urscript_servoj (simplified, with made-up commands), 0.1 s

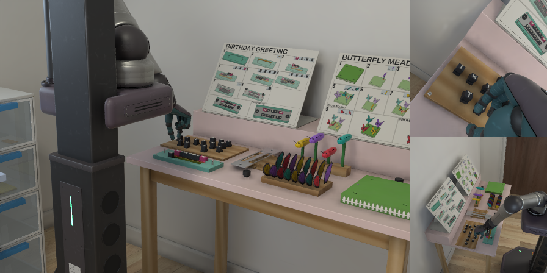R joints -59 65 -33 119 -3 -27 54, 460 163 60, 1 1 -100, 100 -1 1, 9, tips 15 30 124, 15 64 126, 6 43 74, -10 40 65, -21 39 60. Torso joints 770. Base. Camera -1005 -1055 589, 77 57 -27, 60 -80 2
servoj([-1.0231, 1.1410, -0.5718, 2.0739, -0.0508, -0.4635, 0.9473])
rq_move(232)
set_thumb([0.015, 0.030, 0.124])
set_index([0.015, 0.064, 0.126])
set_middle([0.006, 0.043, 0.074])
set_ring([-0.010, 0.040, 0.065])
set_little([-0.021, 0.039, 0.060])
set_torso([0.770])
set_base([0.000, 0.000, 0.0000])

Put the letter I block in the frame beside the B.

servoj([-0.9556, 1.1413, -0.5490, 1.8655, -0.1039, -0.2891, 0.9298])
rq_move(231)
set_index([0.015, 0.064, 0.125])
set_middle([0.006, 0.044, 0.074])
set_ring([-0.010, 0.040, 0.066])
set_little([-0.021, 0.040, 0.059])
